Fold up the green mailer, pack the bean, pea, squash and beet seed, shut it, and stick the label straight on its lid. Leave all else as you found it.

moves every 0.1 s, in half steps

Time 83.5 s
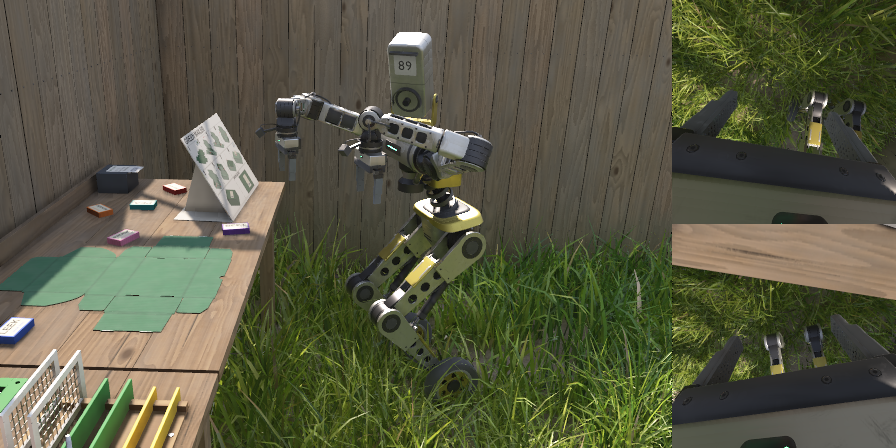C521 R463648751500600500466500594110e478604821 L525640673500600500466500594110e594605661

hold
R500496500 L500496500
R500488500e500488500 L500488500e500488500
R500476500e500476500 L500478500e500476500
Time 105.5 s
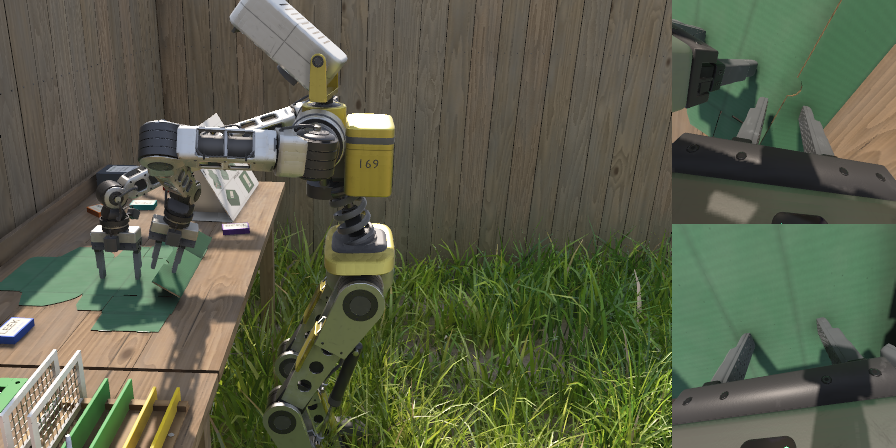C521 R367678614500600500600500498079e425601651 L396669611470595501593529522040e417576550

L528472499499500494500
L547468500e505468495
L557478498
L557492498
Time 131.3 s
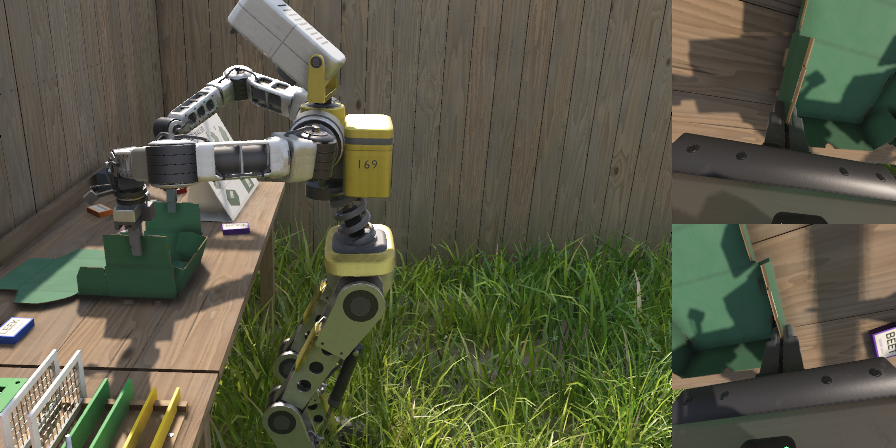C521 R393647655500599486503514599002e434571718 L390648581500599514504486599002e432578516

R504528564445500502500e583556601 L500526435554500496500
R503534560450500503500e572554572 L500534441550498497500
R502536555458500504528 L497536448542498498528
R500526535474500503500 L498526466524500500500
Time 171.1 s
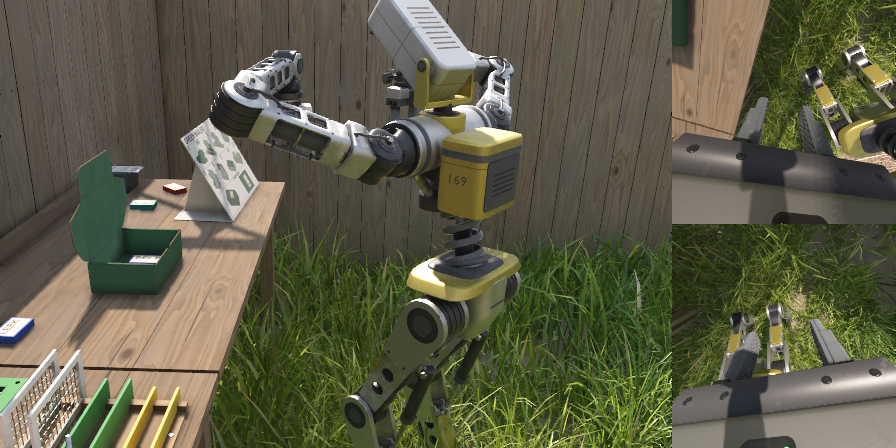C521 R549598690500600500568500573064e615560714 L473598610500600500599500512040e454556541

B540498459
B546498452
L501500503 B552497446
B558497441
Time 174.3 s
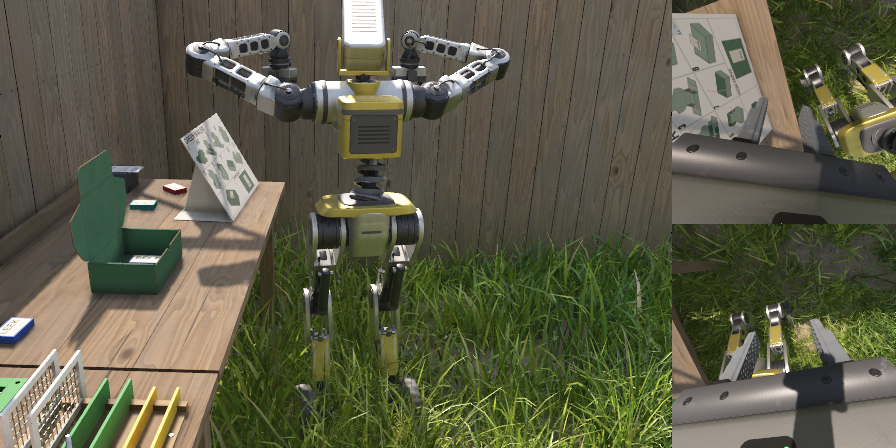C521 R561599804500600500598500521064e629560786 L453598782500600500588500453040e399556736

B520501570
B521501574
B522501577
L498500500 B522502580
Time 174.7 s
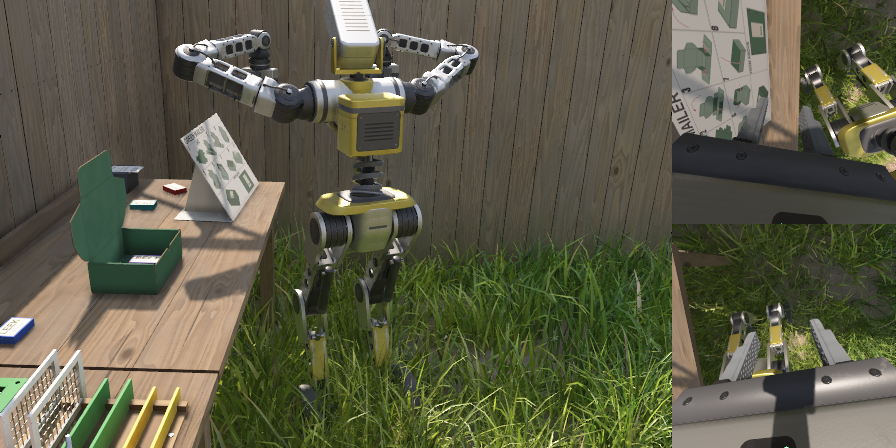C521 R542599818500600500592500539064e609560816 L440598775500600500596500471040e395556717

B523502582
B524502583
B524502584
B523502584
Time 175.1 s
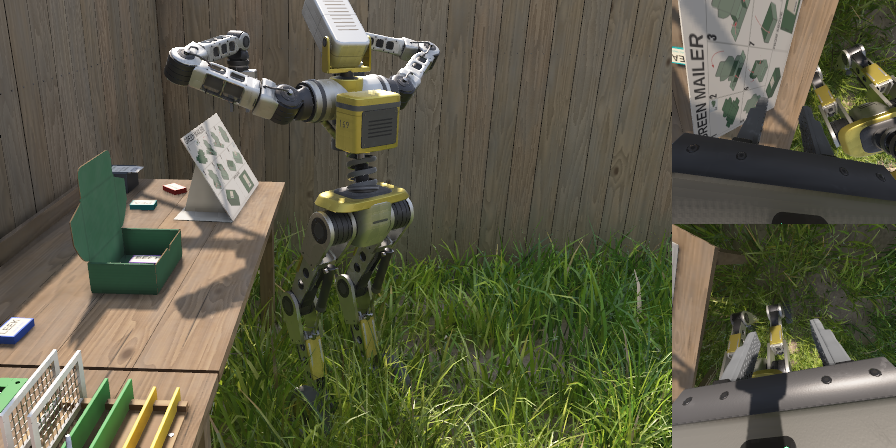C521 R509599830500600500577500563064e578560844 L423598760500600500600500499040e396556694

L501500498 B523502583
B523502581
B523501579
B522501576
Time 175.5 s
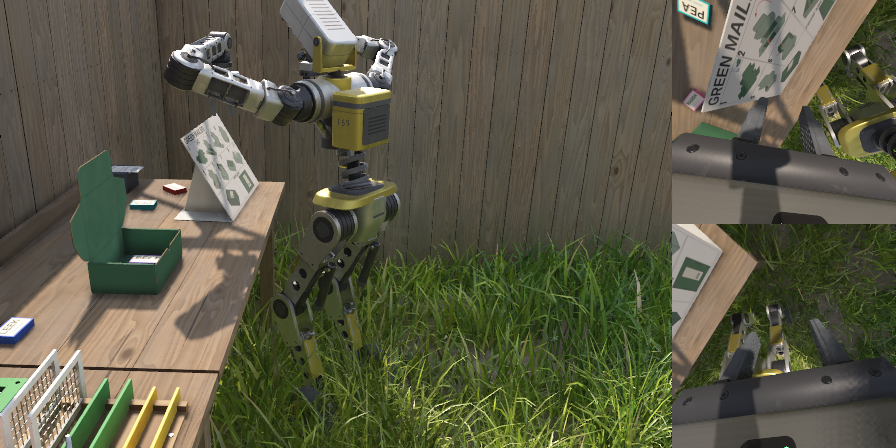C521 R478599832500600500559500580064e542560863 L412599744500600500597500523040e402556673

B520501572
B519502568
B518501563
B517501558
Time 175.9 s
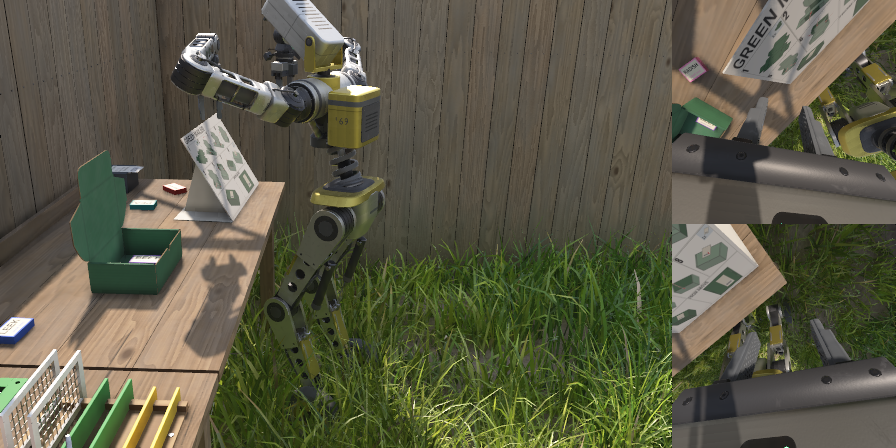C521 R453599828500600500541500591064e508560872 L407599728500600500590500543040e411556657

B515501553
B513501547
L500500500 B511500540
B509500532
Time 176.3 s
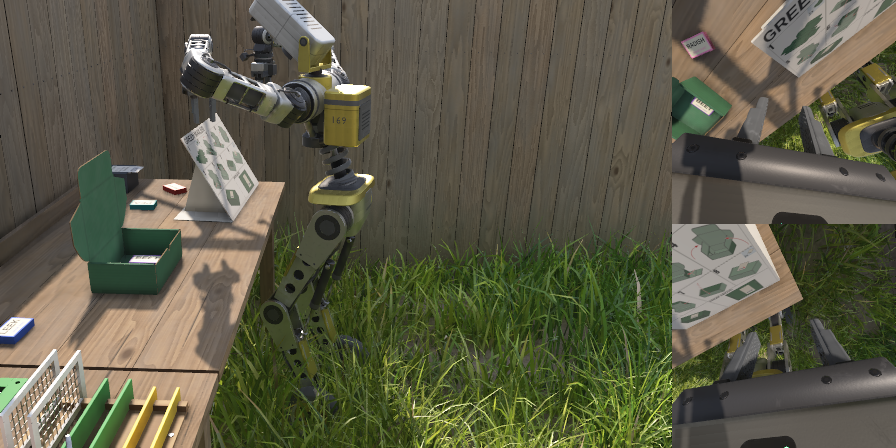C521 R436599823500600500528500596064e484560874 L405599717500600500583500556040e419556647

B507500525
B505500518
R503500501 L500500500 B503500511
L499500503
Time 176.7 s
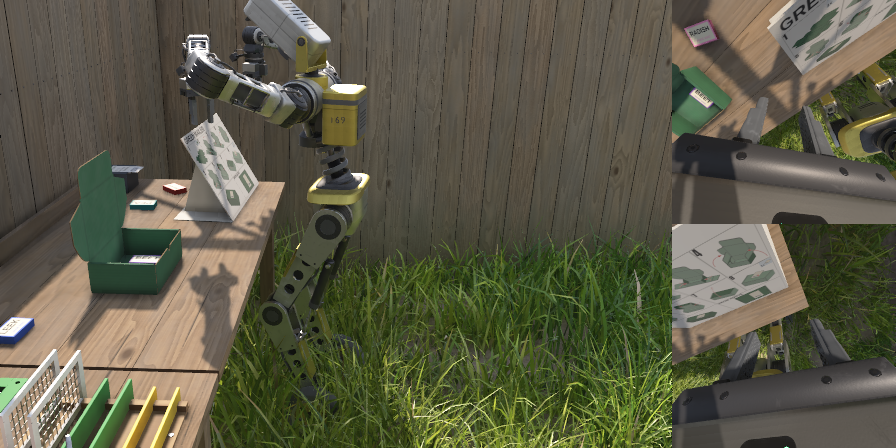C521 R429599820500600500522500598064e475560874 L404599712500600500580500560040e423556644

hold
hold
hold
L469506519503506501505
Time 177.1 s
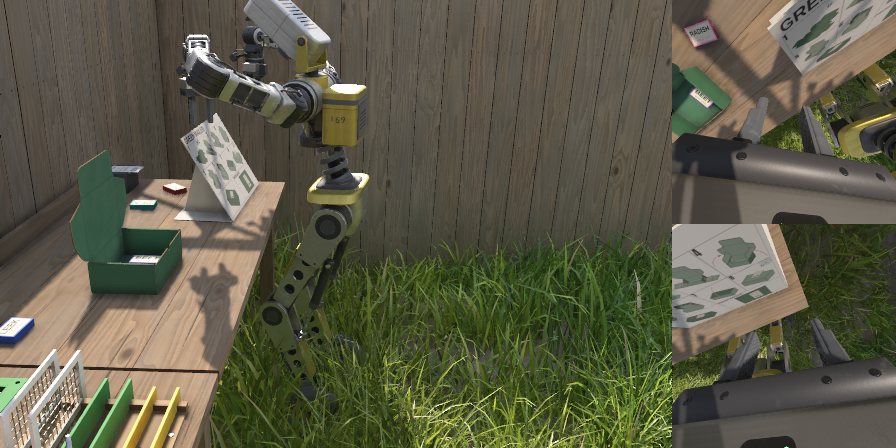C521 R430599820500600500522500598064e475560874 L404599713500600500580500560040e423556644

L437510541505512502513
L415514556506516504500
L408518561506520504507e452492558
L408528561506520504500e453500560
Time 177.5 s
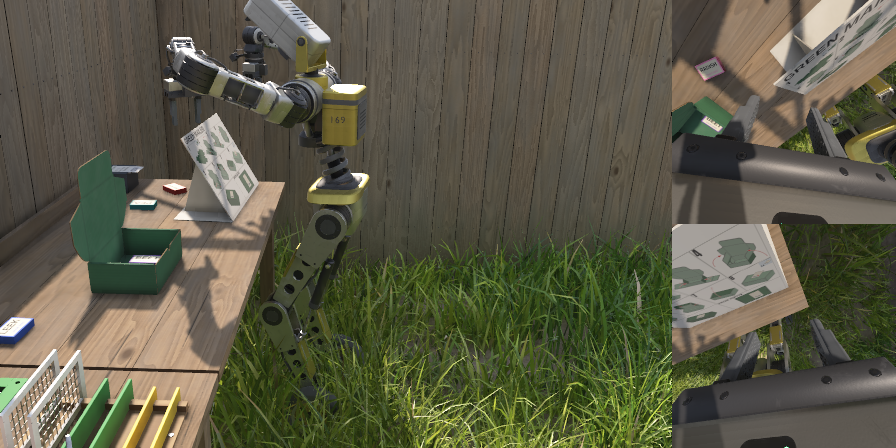C521 R430599820500600500522500598064e475560874 L388601723499600504586499551060e414555654

L411540557509520505506e455512555
L421554551509520505500e460522546
L432566545509518505506e464530540
L442578538508518503500e468538534
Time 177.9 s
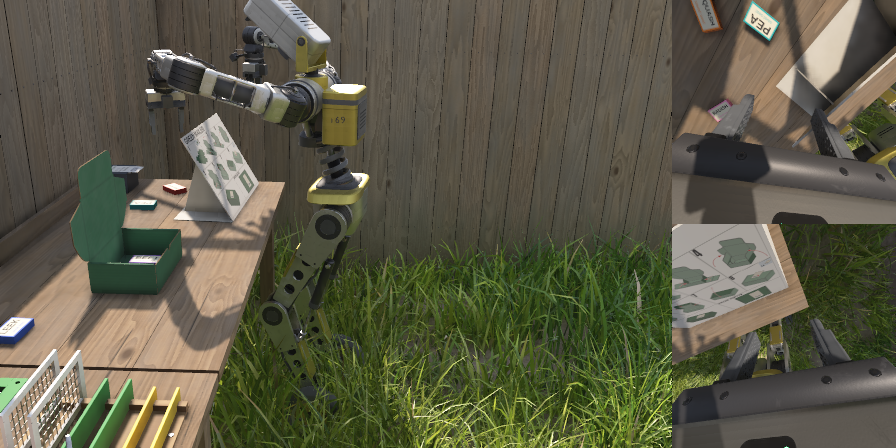C521 R430599820500600500522500598064e475560874 L371612735497599510593499538072e405559665

L450584531508516503505e473540528
L455586527506516504500
L459588527506516504506
L459588527507516501500
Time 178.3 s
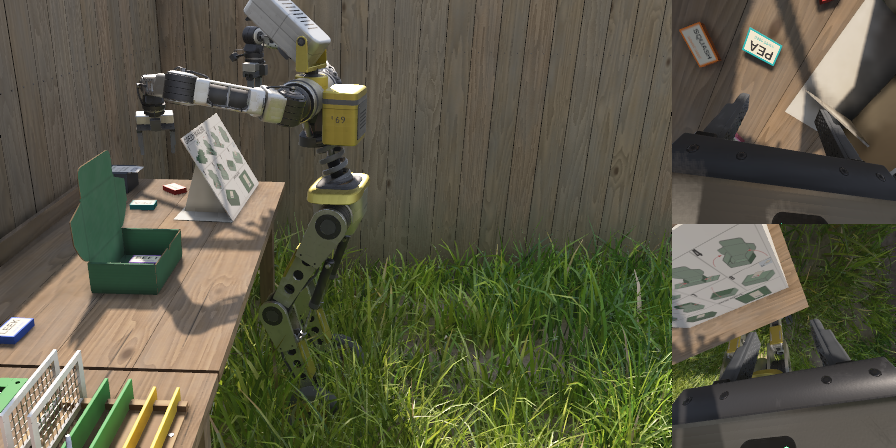C521 R430599820500600500522500598064e475560874 L361631741497599515597499526083e399568672

L459588527507514501505
L458588525507514501500e483550537
L459586527508516503506e483548543
L459586527506516504500
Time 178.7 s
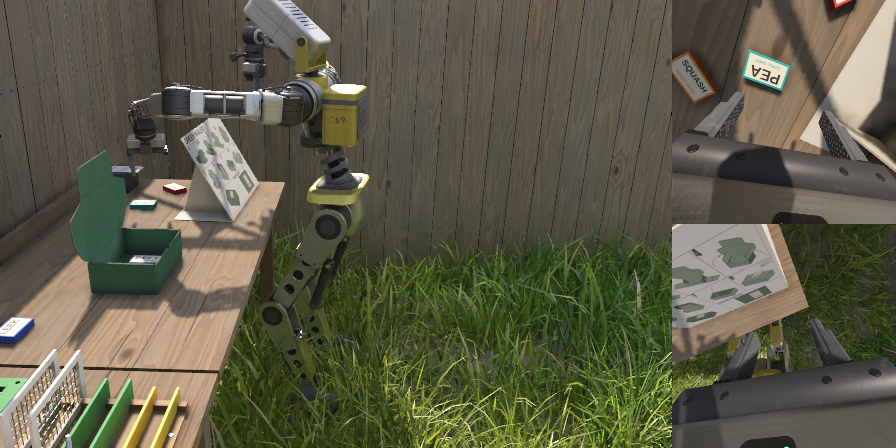C521 R430599820500600500522500598064e475560874 L352650747498598520599499515094e395579680

L461586526505514502504
L464580523505512502500
L467566520505512502500
L481538512
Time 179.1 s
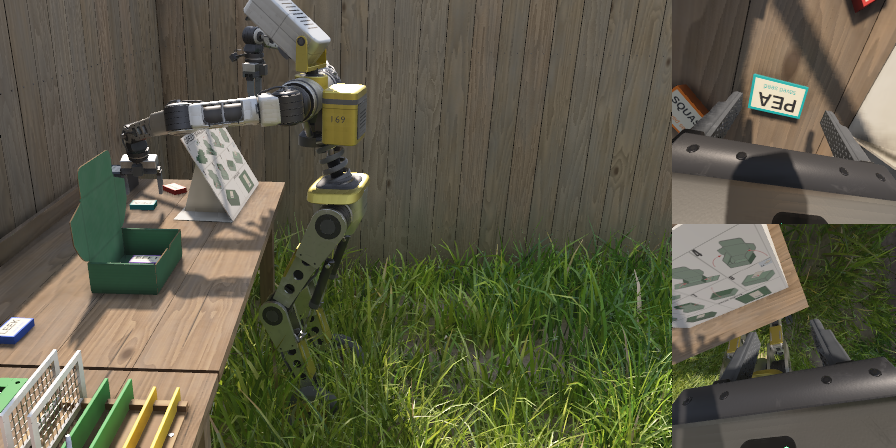C521 R430599820500600500522500598064e475560874 L344667752500597524600499505098e394592691

hold
L498500501501500502500
hold
L500500500
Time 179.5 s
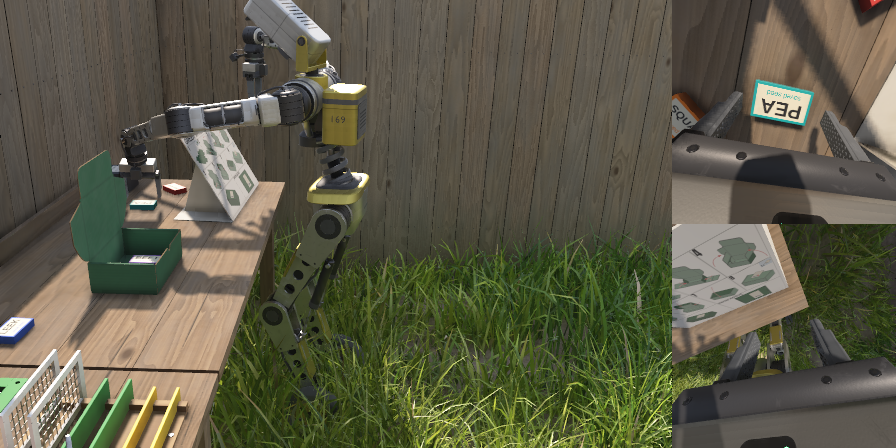C521 R430599820500600500522500598064e475560874 L343669753499597524600500504098e394594692

L500502500
L496516501
L495532504
L497540503
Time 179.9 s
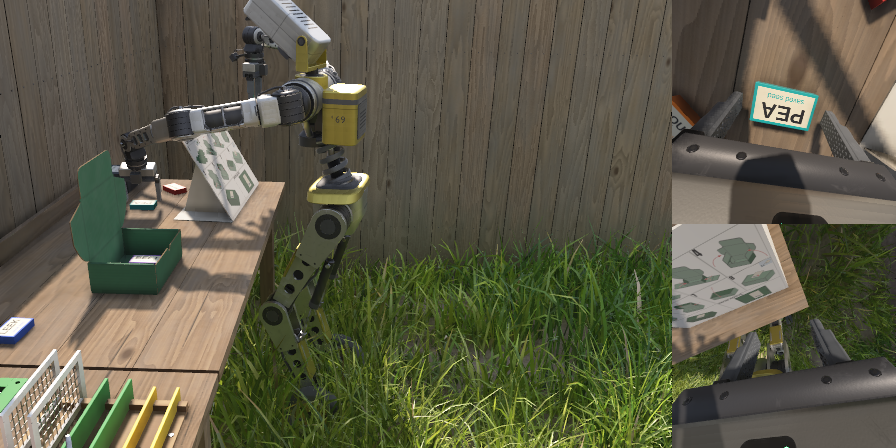C521 R430599820500600500522500598064e475560874 L343673753499597524600500504098e394596694

L498534501
L499520498
L500506500
hold
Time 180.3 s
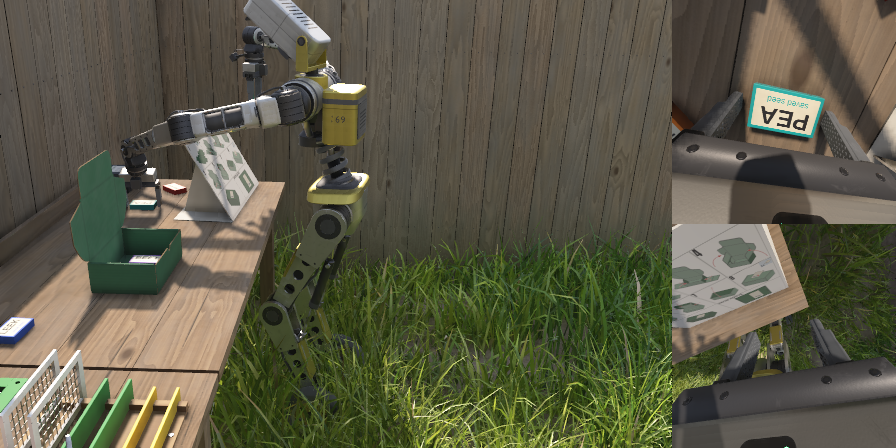C521 R430599820500600500522500598064e475560874 L342677753499597525600500504098e395599696

L500500500500500500478
L500500500
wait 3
L500500500500500500497
hold
hold
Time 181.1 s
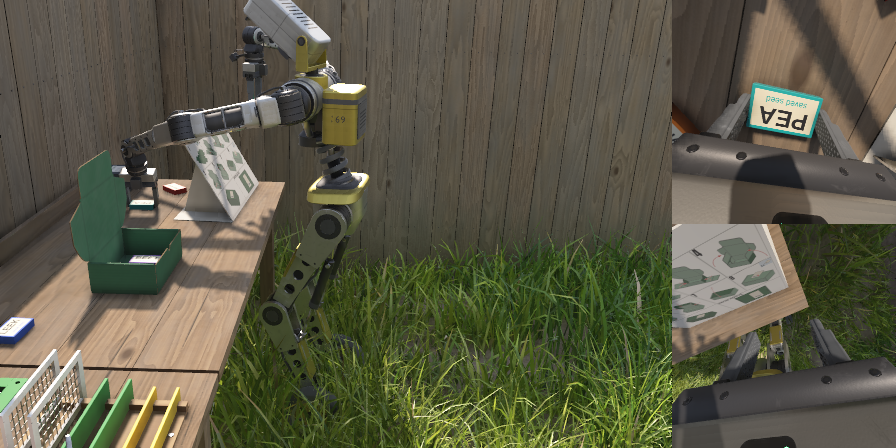C521 R430599820500600500522500598064e475560874 L342677753499597525600500504078e395599696

E509500
E533500
E563500
E586500
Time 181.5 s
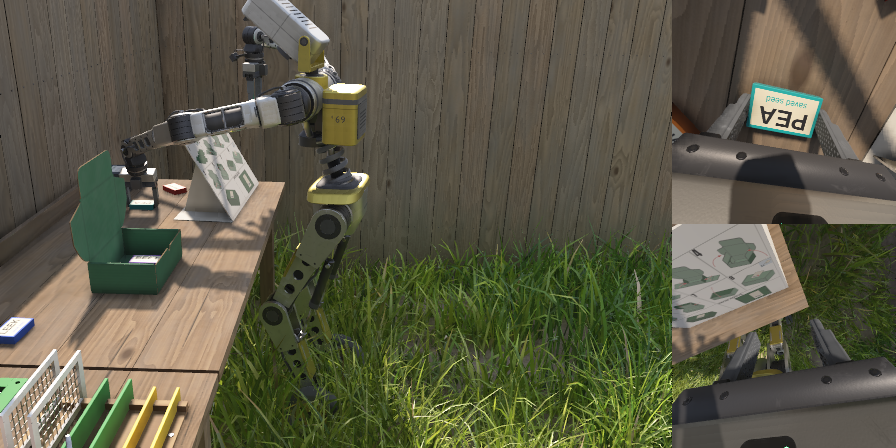C521 R430599820500600500522500598064e475560874 L342677753499597525600500504078e395599696

E589500
E569500
hold
hold
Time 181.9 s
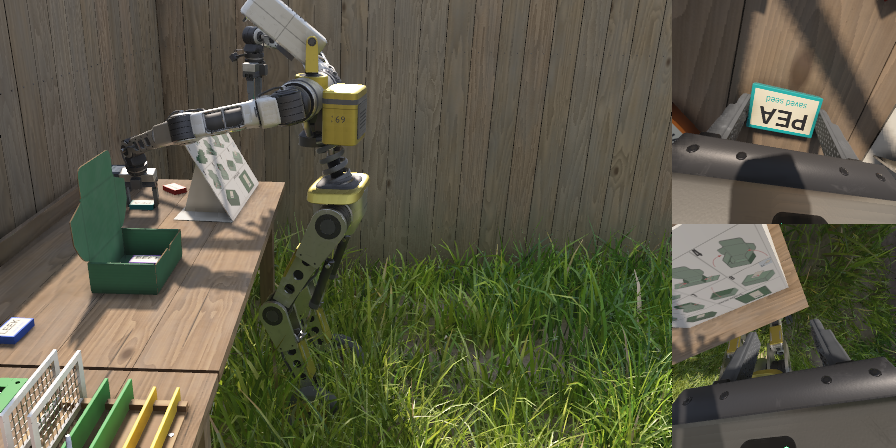C521 R430599820500600500522500598064e475560874 L342677753499597525600500504078e395599696

hold
hold
hold
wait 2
L509468485e494470470
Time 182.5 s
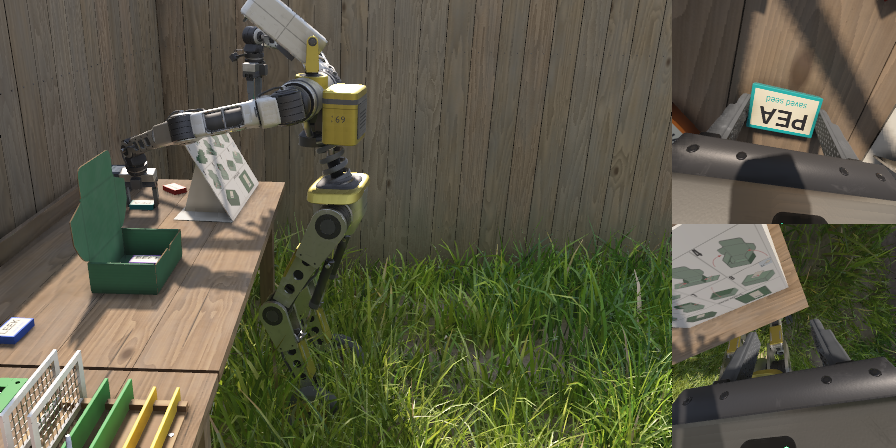C521 R430599820500600500522500598064e475560874 L343677753499597524600500504078e395599696

L519438461
L533440428
L547460405500502500500
L554470394
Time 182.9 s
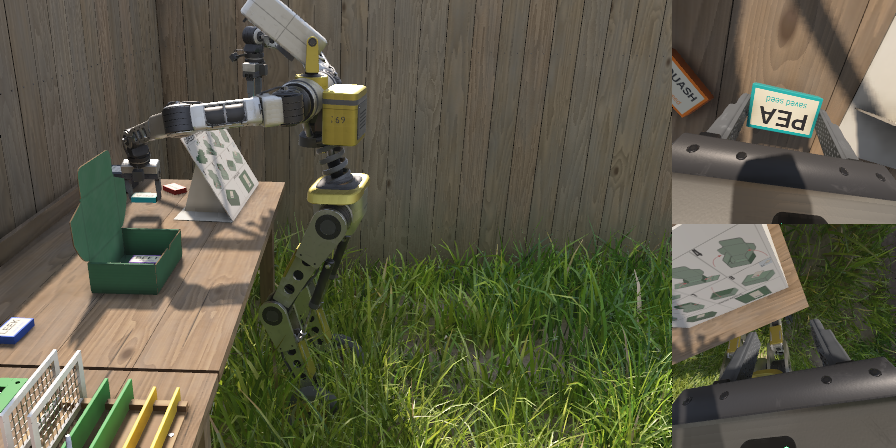C521 R430599820500600500522500598064e475560874 L349666739499597524600501503078e396589676

L554472392500502498500e546468387
L554472392e556472394
L554472392500502498500e563480400
L554472390e573488405
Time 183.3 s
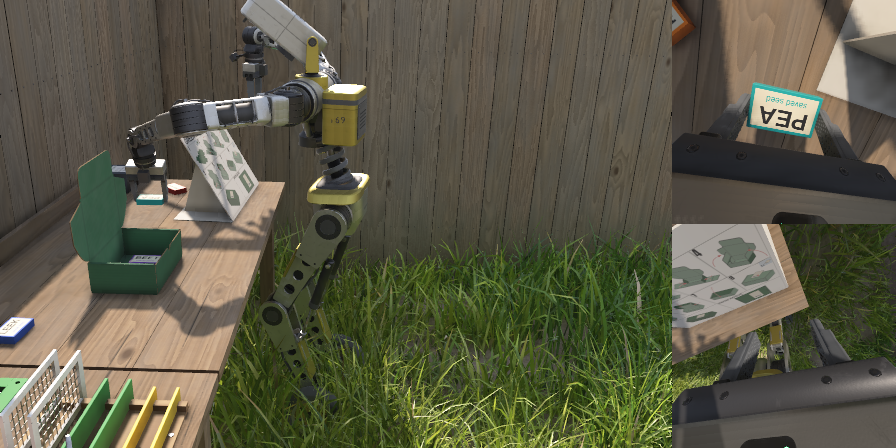C521 R430599820500600500522500598064e475560874 L361660716499597525600500502078e408584652

L554472390e580490413
L552472391500502500500e588494422
L550474391e591498430
L544478387500502498500
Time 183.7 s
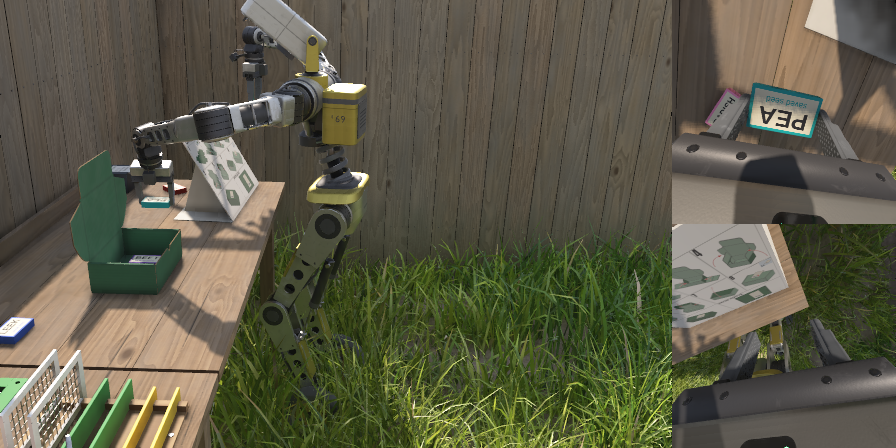C521 R430599820500600500522500598064e475559874 L373653689499597525600501501078e427582635

L536480384500502498500
L526486382
L517490379498502500500
L507494378
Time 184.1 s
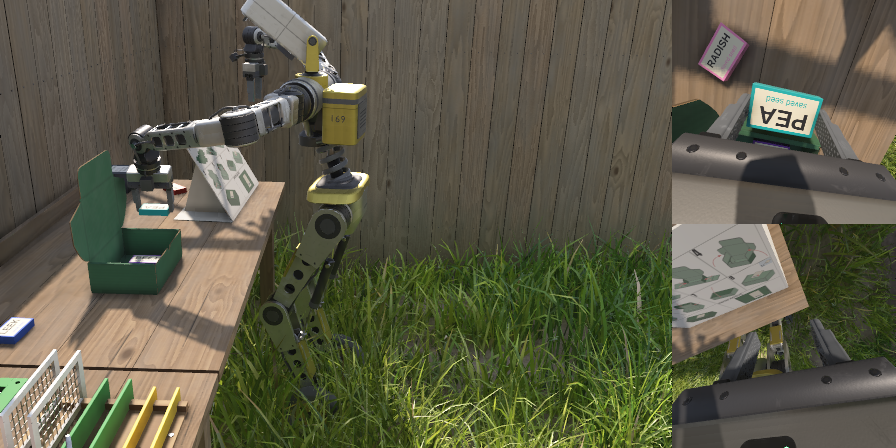C521 R430599820500600500522500598064e475559874 L378650663500597525600500500078e444583627

L501496378500502500500
L499498378
L499498378e510506497
L499500378498502500500e498506500
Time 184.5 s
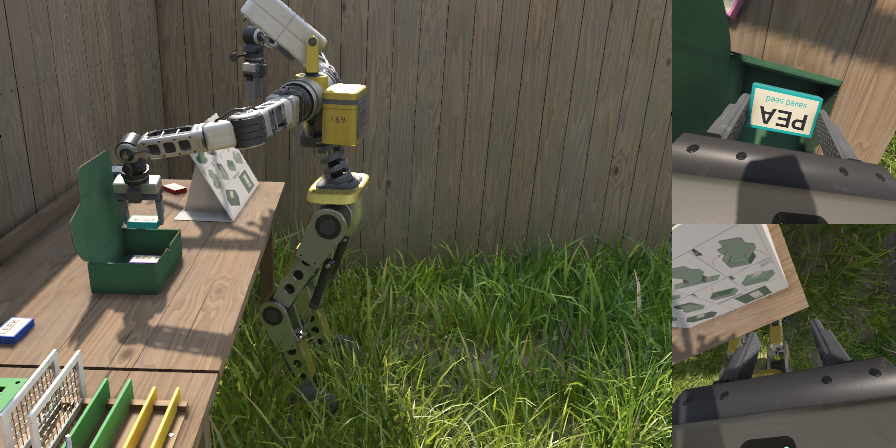C521 R430599820500600500522500598064e475560874 L378650636500597525600500499078e449584625

L499500378
L498508384
L499524396500502500500
L499556434
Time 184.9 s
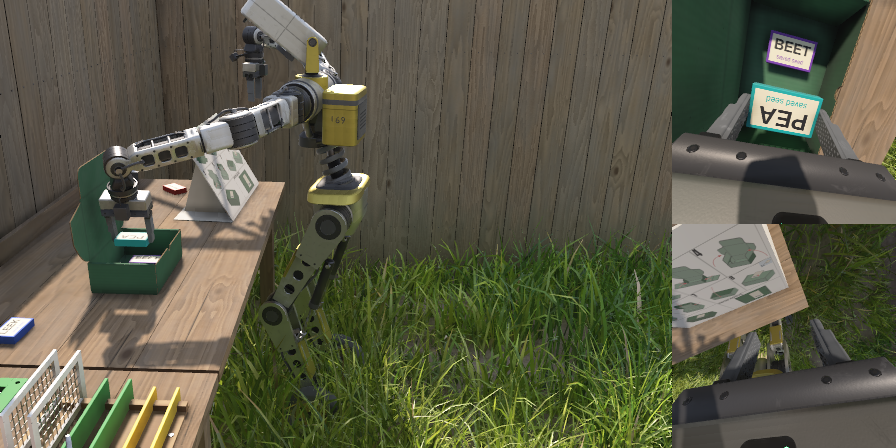C521 R430598820500600500522500598064e475560874 L378652615500597526600500498078e443584627

L498582472e457510515
L498590494e459512515
L498584498
L498564500498500500500
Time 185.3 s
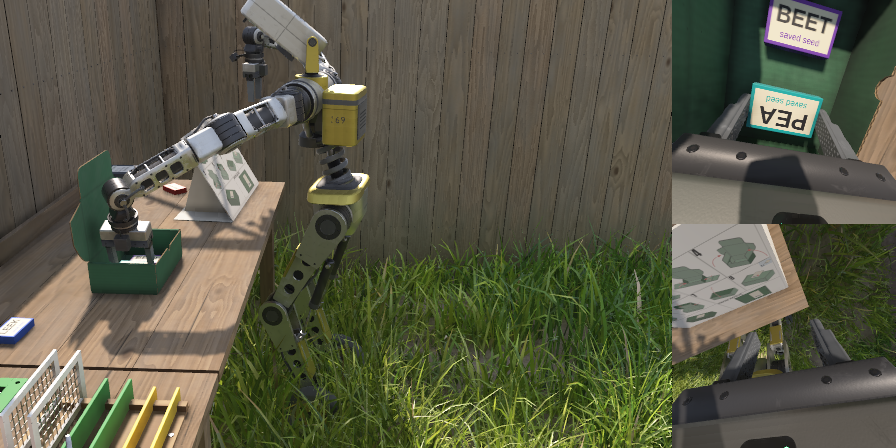C521 R430599820500600500522500598064e475560874 L377670611500597525600500498078e434588631

L500546500
L500522500
L500506500498500500515
L500500500
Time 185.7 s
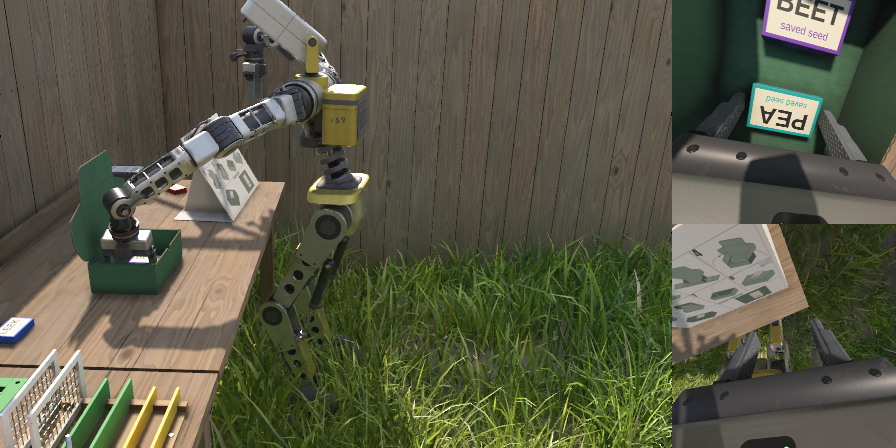C521 R430599820500600500522500598064e475560874 L377676611501597524600500498093e431590633

L500500500500500500500
hold
hold
hold
L500464500
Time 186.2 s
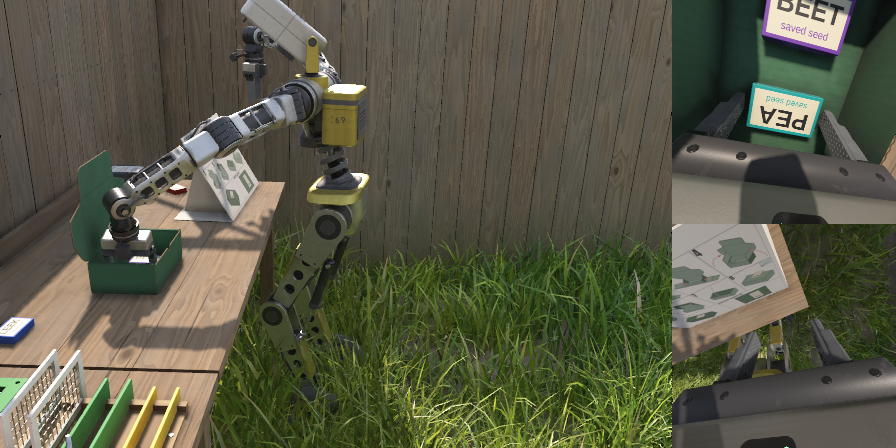C521 R430599820500600500522500598064e475560874 L377676611501597525600500498093e431591633

L500426500
L502404502
L501402510502498500497
L501422544504494500497
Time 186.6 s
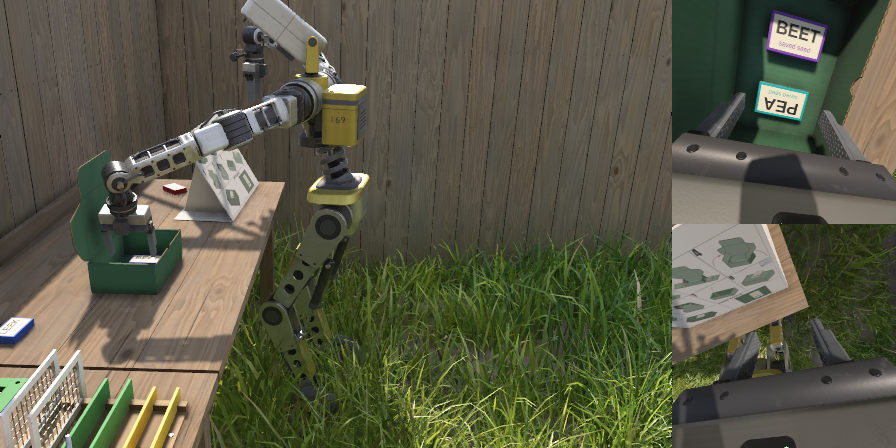C521 R430599820500600500522500598064e475560874 L377658612500597525600500498090e440585628

L500448584506488500500
L500474610508484501500
L502492620508480501497
L501502624510480501500
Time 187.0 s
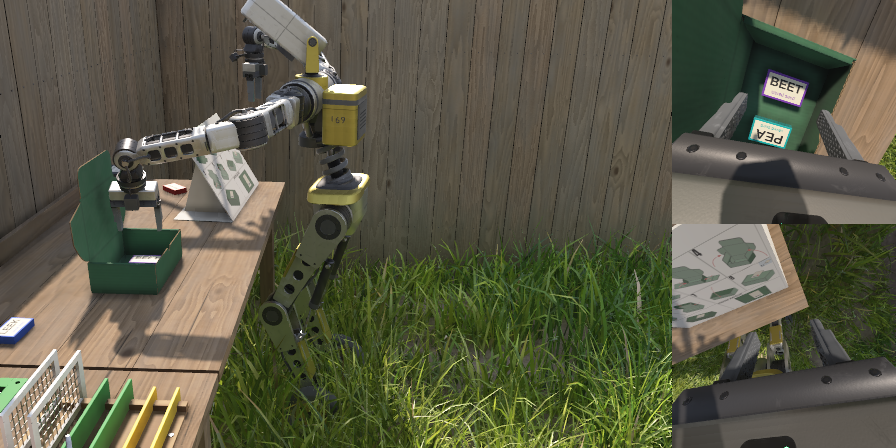C521 R430599820500600500522500598064e475560874 L378650633497596529600501510087e450584625

L501502624510482501500
L501502626510482501500
L499502626510480501495
L491502622510480501500
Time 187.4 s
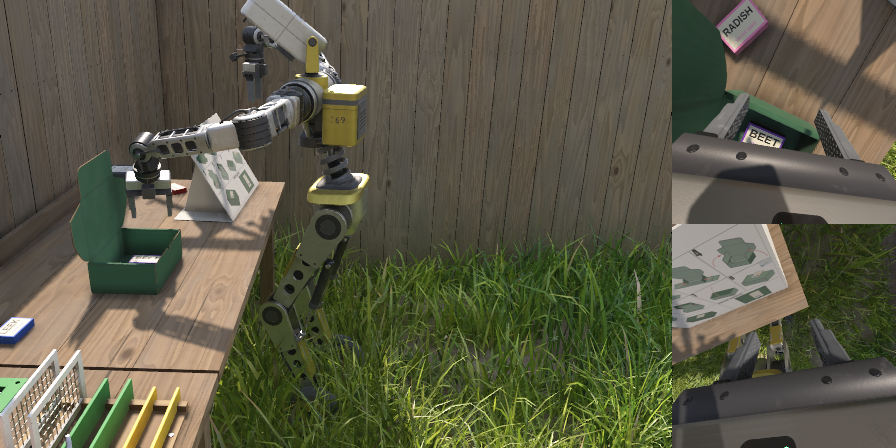C521 R430599820500600500522500598064e475560874 L378651660491594533597501524082e451584625

L482504619510480503500
L466510610510480503500
Re500500500 L453514599510482503496e430494523
L438518586508482503500
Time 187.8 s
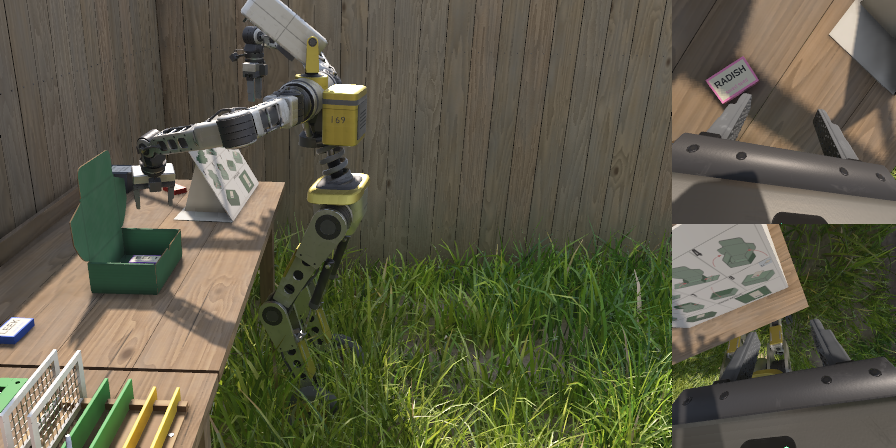C521 R430599820500600500522500598064e475560874 L373652682485591538593500536078e440584628

L427516575508482505500
L425522571508484505500
L421522569506484504497
L419522566506484504500
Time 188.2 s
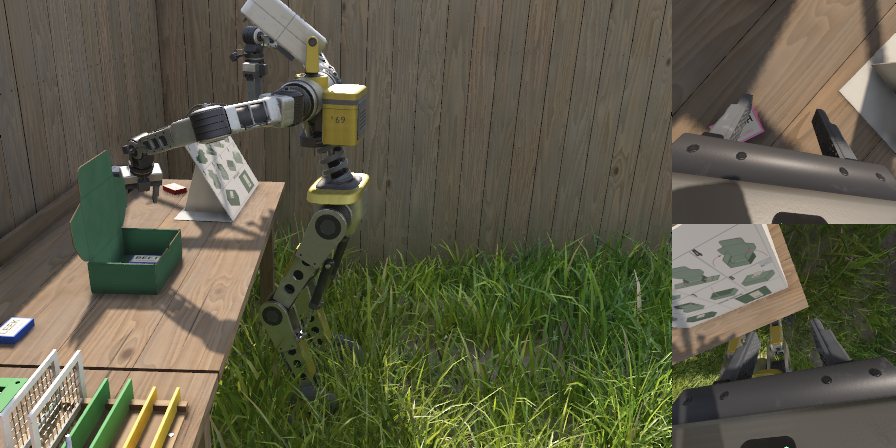C521 R430599820500600500522500598064e475560874 L355657700477589540587501549075e422584638

L419522566506482504500e427504563
L419522564506482504500
L419520564506484506496
L421520567506484504500
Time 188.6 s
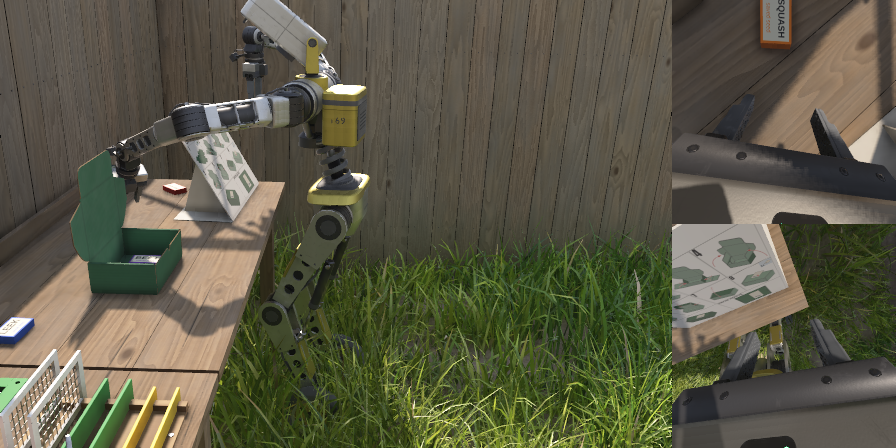C521 R430599820500600500522500598064e475560874 L338662715469586541581501559071e408586653

L419522566506484504500
L419522564506484504500e456528589
L421522563506484506497e459534595
L426520559506484506500e469536596
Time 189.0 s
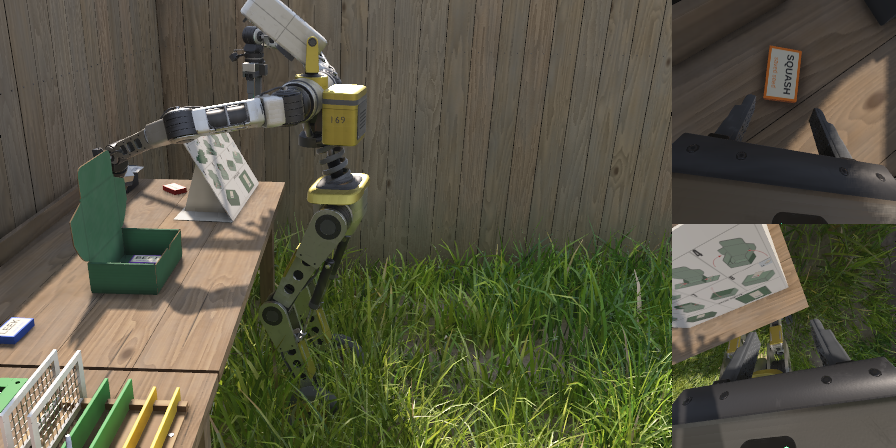C521 R430598820500600500522500598064e475560874 L320666729462583540573500568068e398593672

L434518551506486504500
L460510529
L487506507500496500500
hold
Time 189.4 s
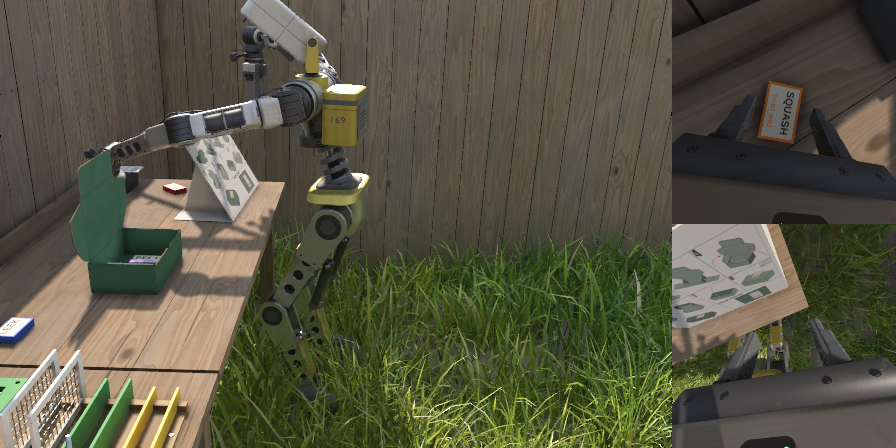C521 R430599820500600500522500598064e475560874 L312668737458582540568500573068e395598685

L500500498
L498502500
L498516500
L498530500
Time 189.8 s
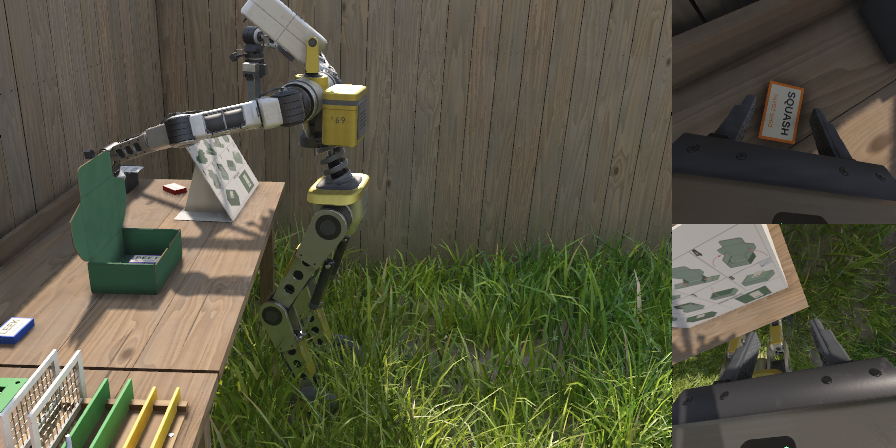C521 R430599820500600500522500598064e475560874 L311670737458582539568500573068e395599686

L498536502
L498532502
L500520500
hold
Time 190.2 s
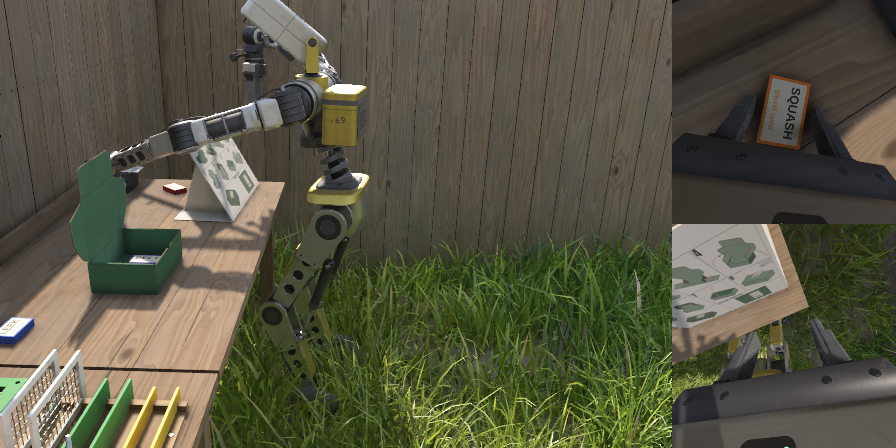C521 R430599820500600500522500598064e475560874 L311676737458582539568500573068e396604690

hold
L500500500500500500478
hold
hold
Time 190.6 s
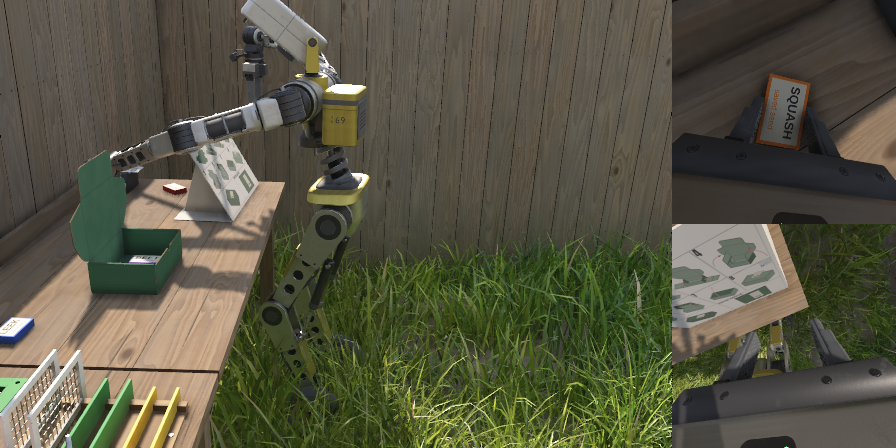C521 R430599820500600500522500598064e475560874 L311676737458582540568500573049e396604690

hold
hold
L500500500500500500496
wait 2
L508462499
L520422495498496496500
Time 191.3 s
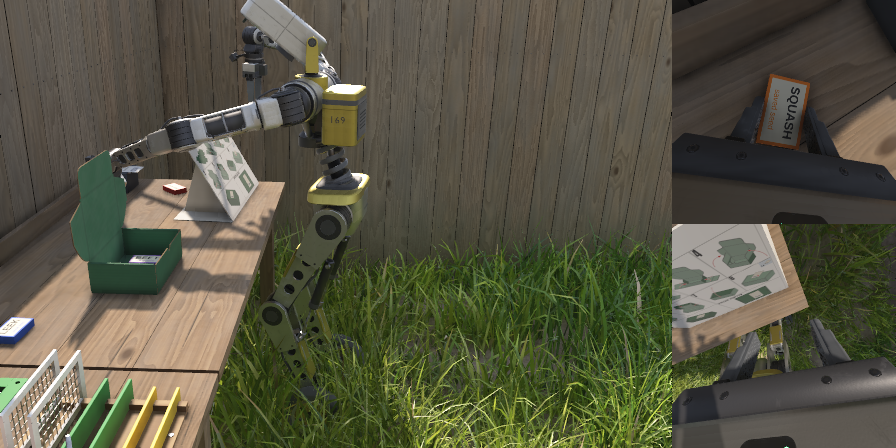C521 R429599820500600500522500598064e475560874 L312673737458582539568500573048e396602687

L543400487495492492500e497400430
L563402484491488487500e505390434
L572402481491486485500e514400443
L572402481491486483500e521414451
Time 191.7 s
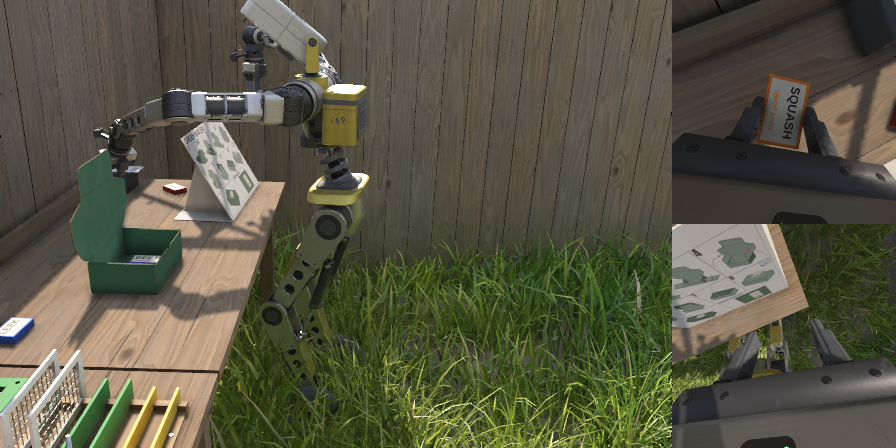C521 R430599820500600500522500598064e475560874 L325649733462587531561499579048e397580673

L570402481491486483500e525420462
L572402481489486485500e528426466
L571400483489486485500e530434470
L571398483491488485500e530440476
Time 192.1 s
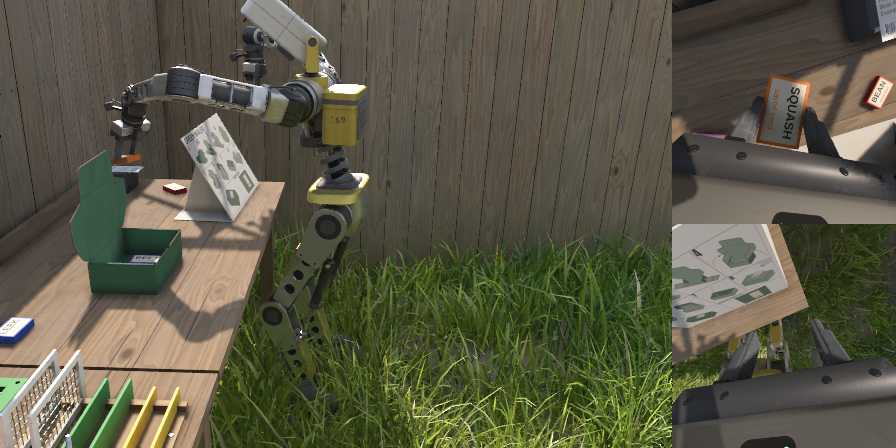C521 R430599820500600500522500598064e475560874 L340628729468593520552499585048e403564665

L571400483491488483500e532446478
L576404481491486483500e531450482
L584414480491486483500e533456480
L590428478491486483500e534462478
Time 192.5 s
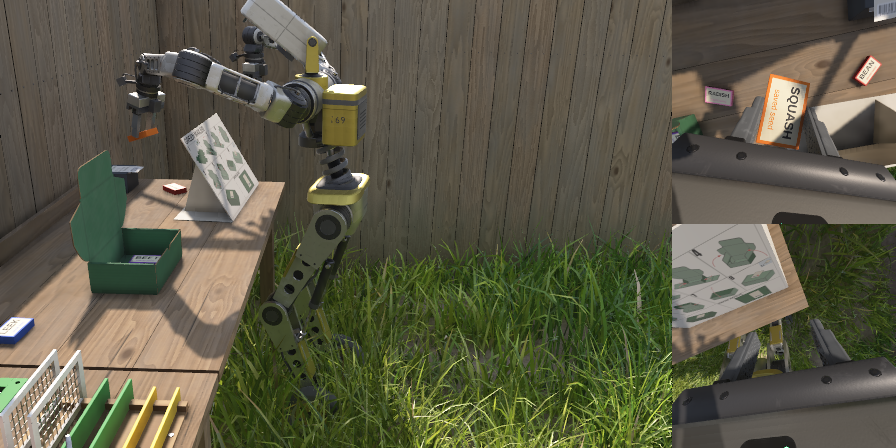C521 R430599820500600500522500598064e475560874 L357609725477597512543499590048e410553660

L598446477493486483500e534474472
L602462475493486483500e536480468
L606476473493486481500e536486468
L606482473495488482500
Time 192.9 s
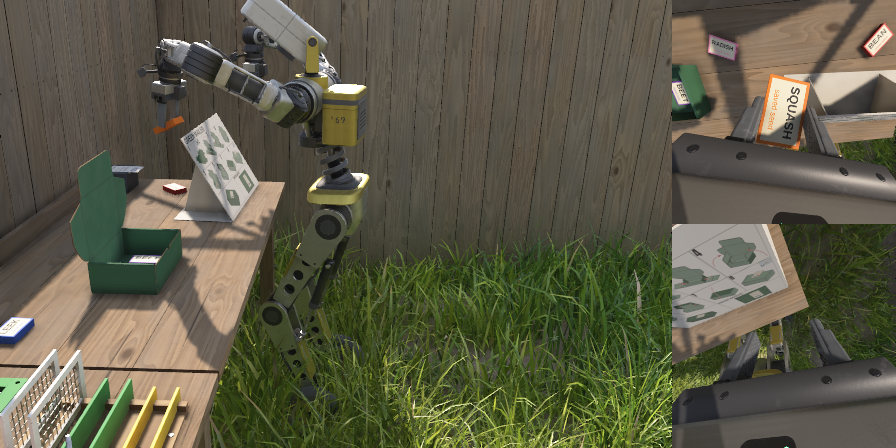C521 R430599820500600500522500598064e475560874 L379601719488599505533499594048e418549653

L606486473495488484500
L604488475495488484500
L596490477495488484500e530500474
L582490480495490486500e527496480
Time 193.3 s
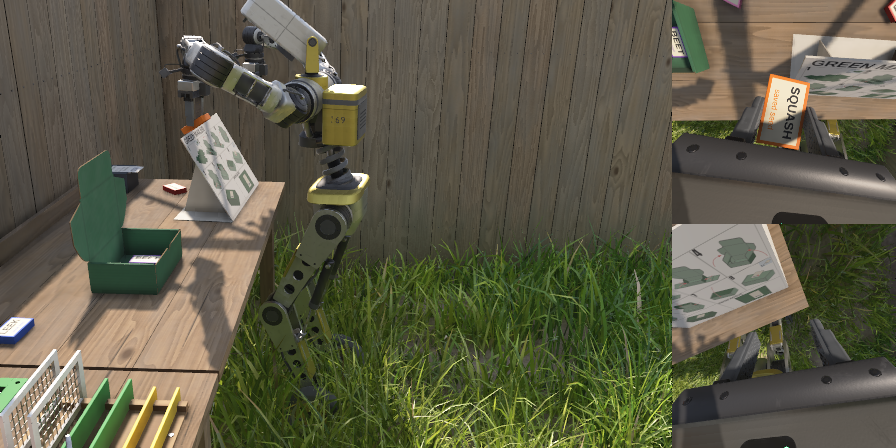C521 R430599820500600500522500598064e475560874 L400599714498600501524500597048e425549646

L549494489
L516498497
hold
hold
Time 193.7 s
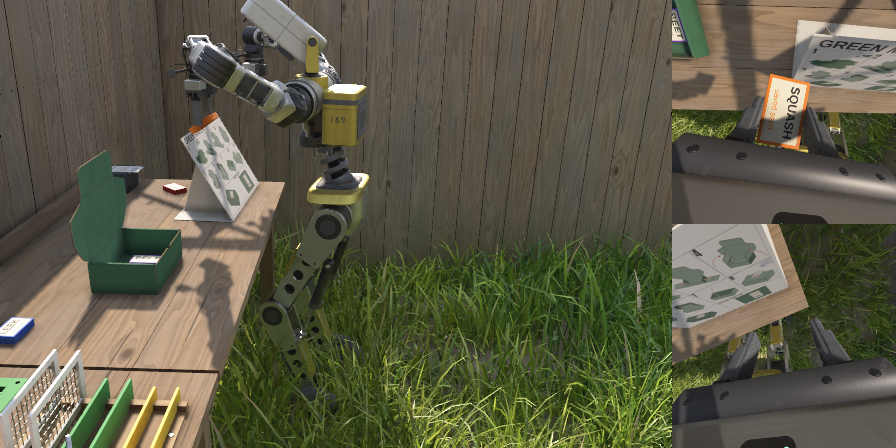C521 R430599820500600500522500598064e475560874 L404599713500600500523500597048e427549645

R461506485484528493507
R420512470467556484515
R395516460457572479500
R385516458453580479509e447510482
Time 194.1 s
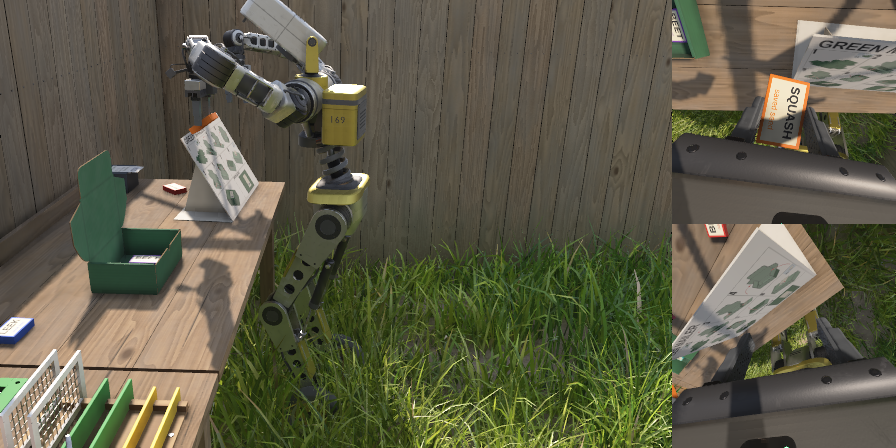C521 R412601814506596475560517578088e467561872 L404599713500600500523500597048e427549645

R381514455453584479500
R377512457453584479509
R373512457451584479500
R371512459451584481508
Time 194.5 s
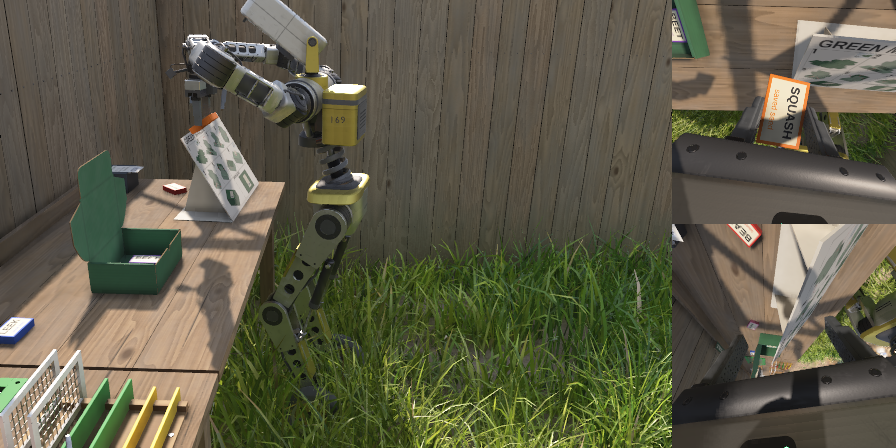C521 R386604804495581442596521520105e455565867 L404599713500600500523500597048e427549645

R370512461451584481500e457526479
R372514465453582481506e460524477
R390534472459570483500e467532482
R415560480467554486500
